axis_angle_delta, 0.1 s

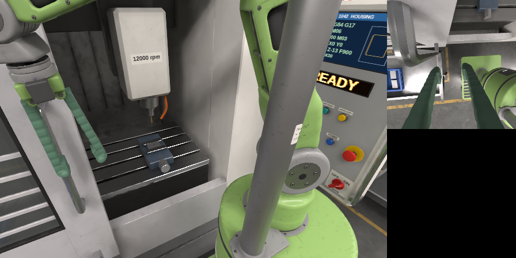R 309 444 1276, 8 -9 -99, 9 -99 10, 60. Camera -162 378 1596, 76 -39 -51, -46 -89 0

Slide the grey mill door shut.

position: 0.0 4.0 1.4; rotation: 0.67 -0.52 -0.53 6.7
